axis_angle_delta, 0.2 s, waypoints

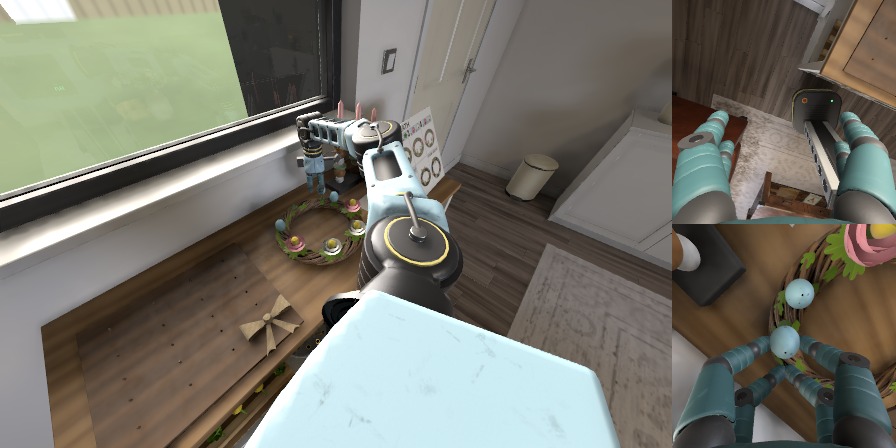R 415 -667 90, 0 0 -100, -53 85 0, 24, tips 18 -19 130, 19 21 131, -19 6 131, -19 -4 131. L 345 305 283, 0 0 -100, 0 -100 0, 112, tips 19 66 131, 19 -66 131, -19 -66 131, -19 66 131. Base. Head -67 45. Camera 84 -76 587, 27 -65 -71, -92 -39 0

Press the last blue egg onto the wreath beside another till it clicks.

right position: -0.1 -0.1 -1.6; rotation: -0.98 -0.11 -0.18 0.1; gripper: 0.9; thumb: 0.0 1.3 -0.5; index: 0.0 -2.3 -1.0; middle: 0.0 -2.3 -1.3; ring: 0.0 2.2 -1.3
left position: 0.1 0.0 0.0
base: 0.0 0.0 0.0
